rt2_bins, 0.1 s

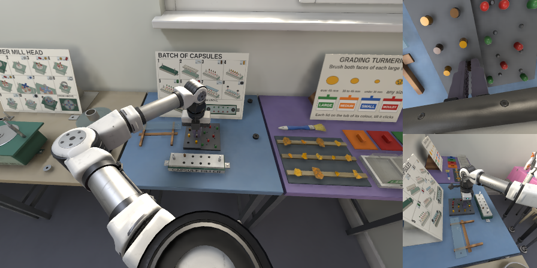R 726 46 33, 0 0 -100, -1 -100 0, 6. Base. Camera 248 4 594, 65 3 -76, 5 -100 0

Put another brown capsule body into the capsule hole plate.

0 128 128 134 128 128 128 247 128 128 128
